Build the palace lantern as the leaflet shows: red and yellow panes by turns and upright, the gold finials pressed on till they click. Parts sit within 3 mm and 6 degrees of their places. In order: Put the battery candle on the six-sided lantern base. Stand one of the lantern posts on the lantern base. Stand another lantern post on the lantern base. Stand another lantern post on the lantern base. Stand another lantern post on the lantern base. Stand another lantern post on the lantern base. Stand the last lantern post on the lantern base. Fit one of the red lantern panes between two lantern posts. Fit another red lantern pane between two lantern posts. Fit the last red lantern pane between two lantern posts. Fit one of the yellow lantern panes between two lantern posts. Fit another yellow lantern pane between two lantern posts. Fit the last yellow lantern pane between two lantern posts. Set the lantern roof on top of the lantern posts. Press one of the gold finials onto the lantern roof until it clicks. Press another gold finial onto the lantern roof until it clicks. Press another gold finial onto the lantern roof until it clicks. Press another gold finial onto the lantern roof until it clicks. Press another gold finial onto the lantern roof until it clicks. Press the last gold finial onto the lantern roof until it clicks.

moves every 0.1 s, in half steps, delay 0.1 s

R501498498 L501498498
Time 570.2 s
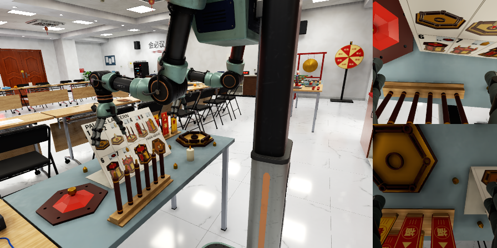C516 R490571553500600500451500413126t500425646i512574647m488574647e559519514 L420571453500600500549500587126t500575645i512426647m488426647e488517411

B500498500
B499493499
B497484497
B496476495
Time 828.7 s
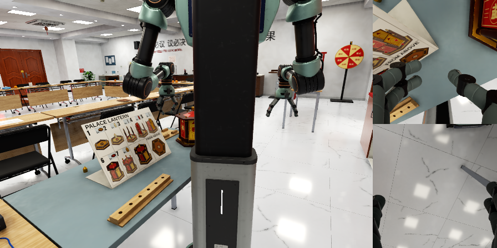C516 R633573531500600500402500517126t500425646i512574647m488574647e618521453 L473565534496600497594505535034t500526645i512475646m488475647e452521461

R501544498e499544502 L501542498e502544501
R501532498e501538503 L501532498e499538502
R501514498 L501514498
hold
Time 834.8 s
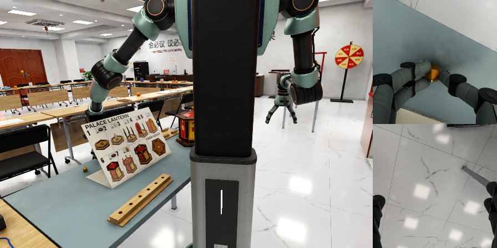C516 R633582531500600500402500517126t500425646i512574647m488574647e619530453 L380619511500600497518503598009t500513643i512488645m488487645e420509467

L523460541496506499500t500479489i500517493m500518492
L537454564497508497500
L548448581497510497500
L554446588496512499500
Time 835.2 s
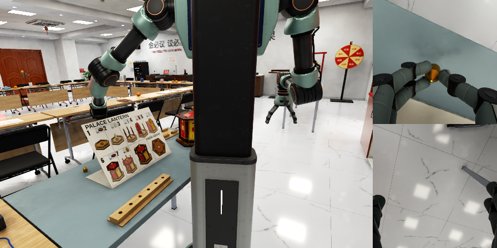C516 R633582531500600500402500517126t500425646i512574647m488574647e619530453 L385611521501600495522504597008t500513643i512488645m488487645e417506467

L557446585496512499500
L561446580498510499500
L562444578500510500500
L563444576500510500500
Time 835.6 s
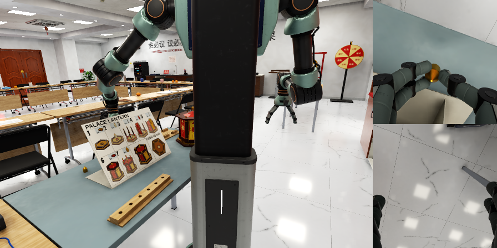C516 R633582531500600500402500517126t500425646i512574647m488574647e619530453 L397600539501600493530506595008t500513643i512488645m488487645e419506474

L563444574500510500500
L569442572499508502500
L572442569499508502500
L576442564499508502500
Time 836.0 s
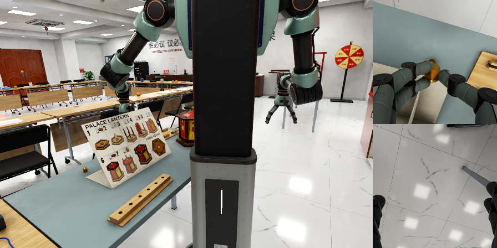C516 R633582531500600500402500517126t500425646i512574647m488574647e619530453 L409589554500600493536507593008t500513643i512488645m488487645e423509482

L580444559500508500500
L585450552501508503500
L595454548501508503500
L600460537499506502500
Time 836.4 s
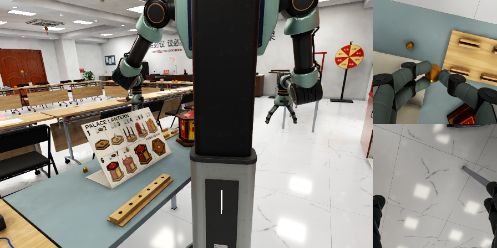C516 R633582531500600500402500517126t500425646i512574647m488574647e619530453 L426578567498600493541507591008t500513643i512488645m488487645e432512491

L606464531
L609470523500504500500
L609476517
L610480511500502500500
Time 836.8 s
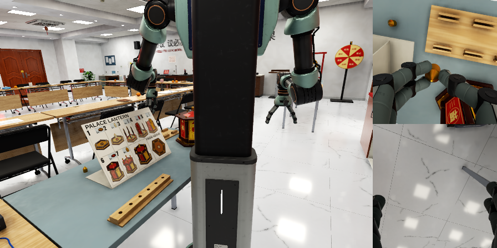C516 R633582531500600500402500517126t500425646i512574647m488574647e619530453 L447572573497600493544508589008t500513643i512488645m488487645e445518497

L612480509
L614482506
L612484505
L613486503500498500500
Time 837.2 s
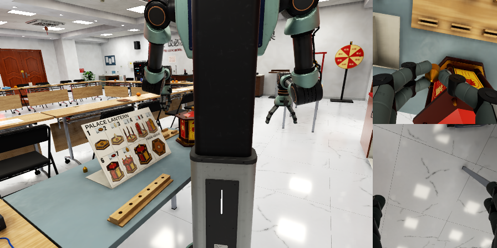C516 R633582531500600500402500517126t500425646i512574647m488574647e619530453 L470568576497600493544508589008t500513643i512488645m488487645e461522501

L596486501500496500500
L574488499
L544492498500498500500
hold
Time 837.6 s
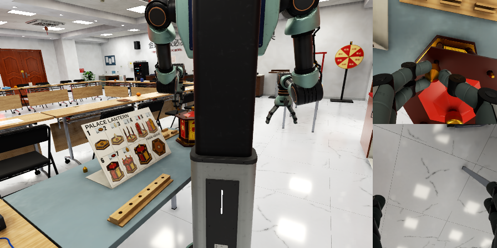C516 R633582531500600500402500517126t500425646i512574647m488574647e619530453 L489566576497600493543508590008t500513643i512488645m488487645e477523503

L503498499
hold
hold
hold
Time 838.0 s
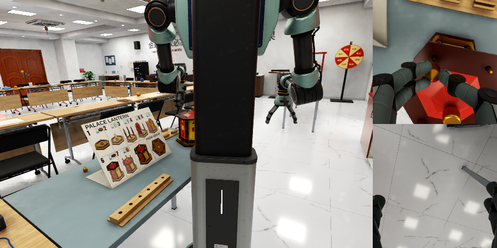C516 R633582531500600500402500517126t500425646i512574647m488574647e619530453 L490566577497600493542508590008t500513643i512488645m488487645e480523503

hold
L497500497
hold
hold
hold
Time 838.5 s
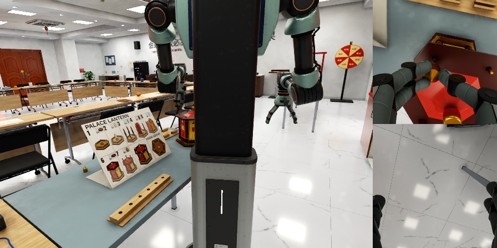C516 R633582531500600500402500517126t500425646i512574647m488574647e619530453 L489566577497600493542508590008t500513643i512488645m488487645e479523503

L494502500502500501500
L489506500504500501500
L489516500
L494522498
L499522497
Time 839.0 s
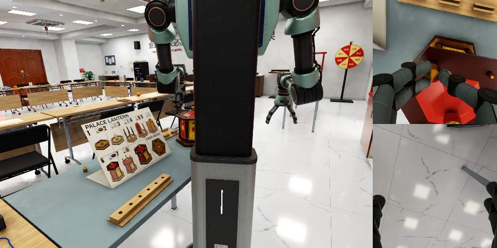C516 R633582531500600500402500517126t500425646i512574647m488574647e619530453 L488568577496600494542507590008t500513643i512488645m488487645e478523503

L501516498
L501512498
L499510497
hold
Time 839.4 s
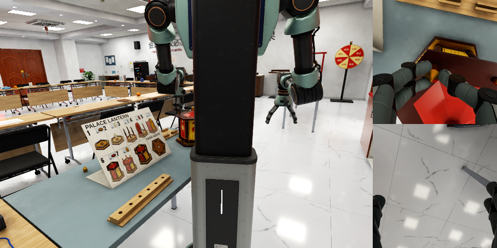C516 R633582531500600500402500517126t500425646i512574647m488574647e619530453 L488572577496600494542507590008t500513643i512488645m488487645e478523502

hold
hold
L499506497t500470482i500525487m500527486
L499516497t500466477i500528484m500530483
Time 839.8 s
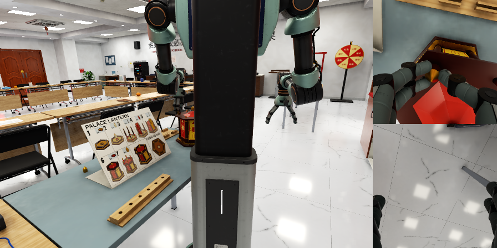C516 R633582531500600500402500517126t500425646i512574647m488574647e619530453 L488573577496600494542507590008t500513643i512488645m488487645e478524502

L499524497498500499500t500465476i500529483m500531482
L500528496496500500500t500466477
L498538495t500466476i500528484m500530484
L496544494496500500500
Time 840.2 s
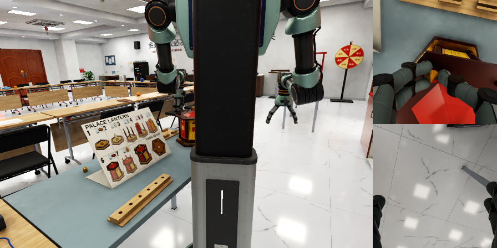C516 R633582530500600500402500517126t500425646i512574647m488574647e619530453 L488574577496600494542507590006t500511643i512489644m488487645e479523503

L495544492
hold
hold
L494526493498500499500
L494510493501500498500
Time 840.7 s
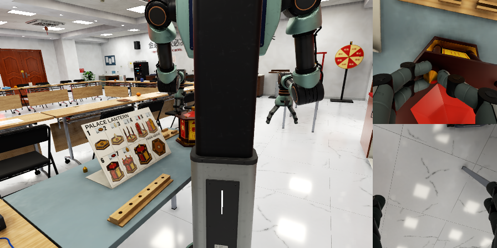C516 R633582530500600500402500517126t500425646i512574647m488574647e618530453 L488575577496600493542508590006t500510642i512488644m488486645e479522504

L496498494
L498490495
L500490496
hold
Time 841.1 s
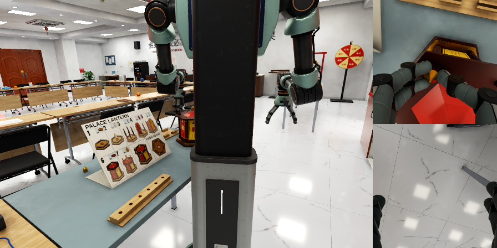C516 R633583531500600500402500517126t500425646i512574647m488574647e619531453 L488574577496600493542508590006t500511642i512488644m488486645e478524502

hold
hold
L498496499502500501500
L498498499t500475485i500521490m500523489
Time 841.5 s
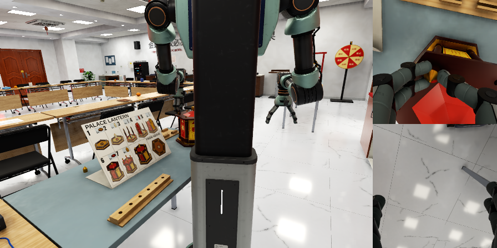C516 R633582531500600500402500517126t500425646i512574647m488574647e619530453 L488573577496600494542507590006t500511642i512488644m488487645e478524502

L498500499t500492497i500507498m500507498
L499502497t500501500i500499500m500499500
Lt500502500i500498500m500498500
Lt500502499i500497499m500497499
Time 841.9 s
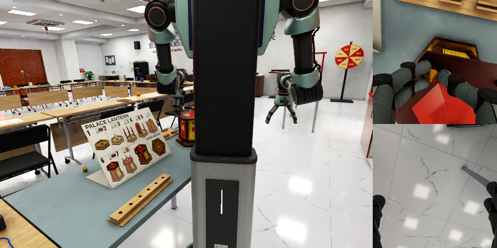C516 R633582531500600500402500517126t500425646i512574647m488574647e619530453 L488574577496600494542507590009t500513643i512487645m488486646e478524502

Lt500503500i500495500m500495500
Lt500510501i500490501m500491501
Lt500511502
L501496498t500508502
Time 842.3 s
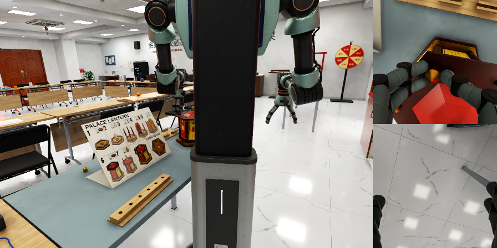C516 R633582531500600500402500517126t500425646i512574647m488574647e619530453 L488574577496600494542507590019t500517643i512482645m488480646e478524502

L501480498i500497501
L499462497t500502501
L496456499
L490464494503500499500
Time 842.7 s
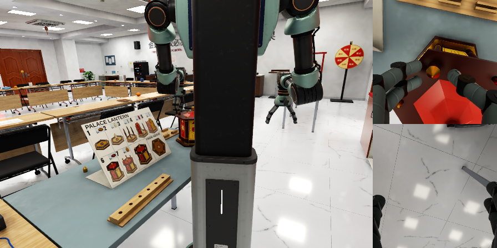C516 R633582531500600500402500517126t500425646i512574647m488574647e619530453 L488570577496600494542507590033t500525645i512475646m488475646e478523502

L469476486503502497500
L449486472503502497500
L433498457
L430506447497498501500
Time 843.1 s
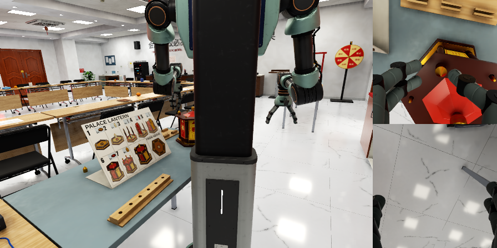C516 R633582531500600500402500517126t500425646i512574647m488574647e619530453 L483565574497600496543504590034t500526645i512475647m488475646e472525499

L443508452
L464504467497498501500
L483502483497500501500
L496500494
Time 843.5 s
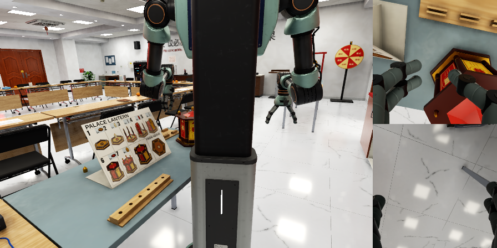C516 R633582531500600500402500517126t500425646i512574647m488574647e619530453 L471566565497600495542506591034t500526645i512475647m488475646e460526492

hold
hold
B501500502
B509500513
